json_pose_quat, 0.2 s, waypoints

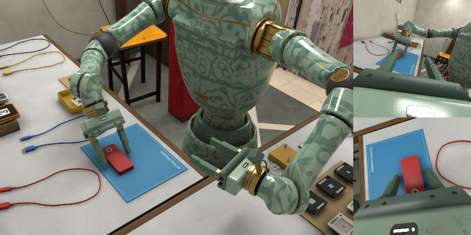R 632 94 26, 7 64 -77, 99 -11 -1, 66. L 538 334 142, 11 -99 1, -99 -11 2, 70. Base. Camera 1046 725 717, -58 -56 -60, -71 70 3
{"right": {"position": [0.632, 0.094, 0.026], "rotation": [0.229, -0.701, -0.626, -0.252], "gripper": 0.066}, "left": {"position": [0.538, 0.334, 0.142], "rotation": [0.479, 0.528, -0.467, 0.523], "gripper": 0.070}, "base": [0.000, 0.000, 0.000]}

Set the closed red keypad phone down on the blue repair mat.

{"right": {"rotation": [0.229, -0.701, -0.627, -0.251], "gripper": 0.074}}
